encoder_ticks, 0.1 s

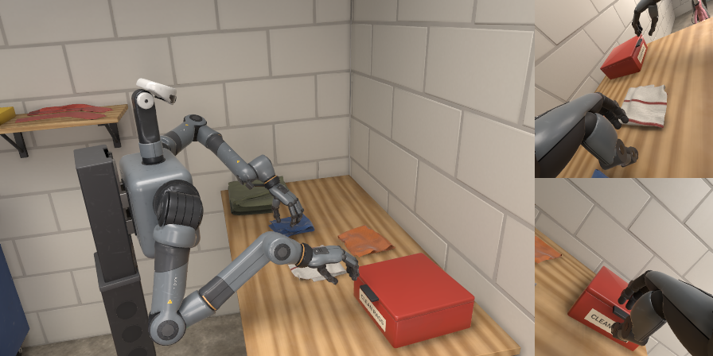R joints -24 11 6 143 0 -59 16, 452 -375 145, 43 -12 -90, 86 -24 44, 33, tips 17 22 123, 26 71 125, 6 71 124, -15 72 121. L joints 81 69 -94 129 62 -35 34, 487 31 125, -1 -1 -100, -54 84 0, 44, tips 17 -17 124, 26 -77 124, 6 -77 125, -15 -77 121. Torso joints 638. Base. Camera -120 -1192 844, 38 85 -37, 90 -43 -6
1779,2178,2114,3672,2046,1381,2232,33,17,22,123,26,71,125,6,71,124,-15,72,121,2975,2829,976,3518,2749,1654,2439,44,17,-17,124,26,-77,124,6,-77,125,-15,-77,121,638,0,0,2048

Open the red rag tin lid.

1714,2195,2114,3644,2038,1544,2257,21,17,28,122,25,66,123,6,70,124,-15,70,121,2975,2830,976,3518,2749,1654,2439,44,17,-17,124,26,-77,124,6,-78,125,-15,-78,121,638,0,0,2048
